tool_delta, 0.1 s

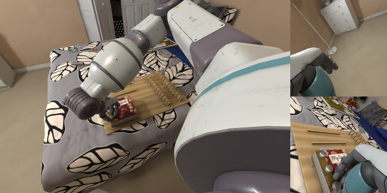R -172 535 399, 2 100 0, 39 -1 92, 21, tips 22 36 153, 34 79 154, 9 75 154. L -714 232 -60, 0 100 0, 87 0 -50, 119, tips 22 14 152, 30 -130 154, 6 -130 154. Base. Head -60 45. Camera 1306, 0 71 71, 100 0 0

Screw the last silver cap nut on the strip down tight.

R501500501500500465502t500500500i500501500m500503500 L500500500 B500500500 E501500
